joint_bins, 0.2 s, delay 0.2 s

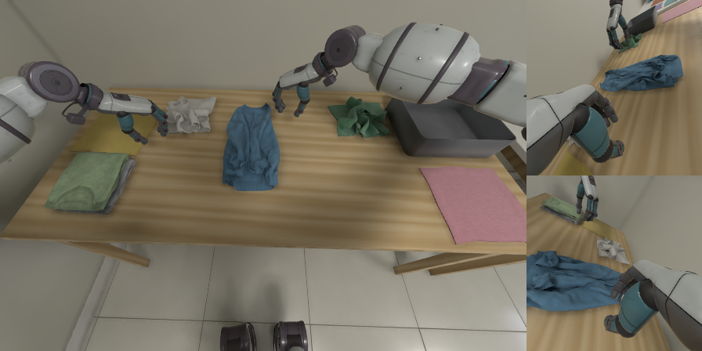R joints 103 49 -83 96 90 -51 -16, 770 -143 922, 0 1 -100, 52 86 1, 39, tips 22 28 153, 30 87 154, 6 87 154. L joints 81 67 -59 104 92 -57 -26, 694 321 910, 0 0 -100, -58 81 0, 41, tips 21 -27 153, 29 -89 154, 6 -88 154. Torso joints 444. Base. Head -5 57. Camera 202 -6 1386, 54 -4 -84, -8 -100 0

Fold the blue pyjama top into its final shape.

128 122 131 102 145 121 94 83 128 128 128 128 128 128 128 128 128 128 128 128 128 128 128 128 87 128 128 128 128 128 128 128 128 128 127 128 128 128 128 128
